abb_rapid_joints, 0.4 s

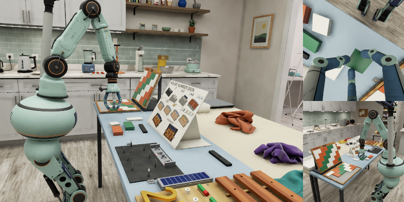R joints -6 20 138 -31 19 -49, 306 -8 883, 0 -16 -99, 11 98 -16, 35, tips 0 -17 142, 29 10 146, -28 10 146. Torso joints 290. Base. Camera -56 -1372 1232, 41 89 -21, 91 -41 3
MoveAbsJ [-5.5,19.7,138.1,-31.0,18.9,-48.6], vmax, fine, tool0;
g_MoveTo 35.0;
Set_thumb [0.0,-16.9,142.3];
Set_index [28.5,9.8,145.8];
Set_middle [-27.7,10.1,145.8];
Set_torso [290.1];
Set_base [0.0,0.0,0.0];

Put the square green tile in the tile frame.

MoveAbsJ [-24.9,25.1,134.1,-29.0,21.0,-31.2], vmax, fine, tool0;
g_MoveTo 20.5;
Set_thumb [0.0,-18.0,142.3];
Set_index [11.9,6.7,140.1];
Set_middle [-11.3,7.0,140.0];
Set_base [0.0,-0.1,0.0];
